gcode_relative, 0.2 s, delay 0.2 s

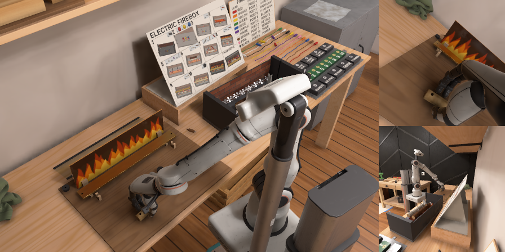R 314 377 38, -2 0 -100, 96 28 -2, 34, tips 21 39 177, 34 94 178, 9 94 178, -14 57 93, -30 56 85. Base. Camera -438 666 1199, 61 -40 -68, -54 -84 0

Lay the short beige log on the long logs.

G91 G1 X-0.5 Y-0.1 Z-0.2 A0.0 B0.0 C0.0 S34.9
